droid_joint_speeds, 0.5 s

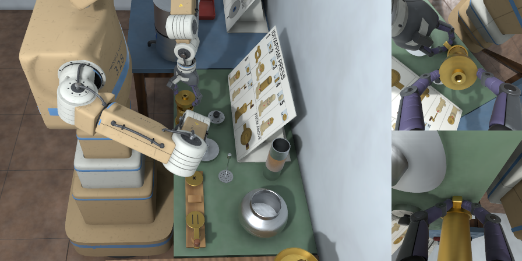R joints 79 27 -118 106 -30 -8 -25, 305 -61 16, -3 52 -85, -100 -7 0, 13, tips 0 -15 146, 0 15 146. L joints 105 -14 -104 91 -72 13 156, 303 -13 152, 0 0 -100, -77 63 0, 63, tips 0 43 146, 0 -37 146. Torso joints 497. Base. Camera 277 -942 1219, 4 59 -80, 100 -3 3

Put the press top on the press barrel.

[0.00, 0.00, 0.00, 0.00, 0.00, 0.00, 0.00, 1.00, 0.000, 0.000, 0.000, 0.000, 0.000, 0.000, -0.04, 0.00, -0.04, -0.02, 0.02, -0.04, -0.01, 0.62, 0.000, 0.000, 0.000, 0.000, 0.000, 0.000, 0.000, 0.000, 0.000, 0.000]
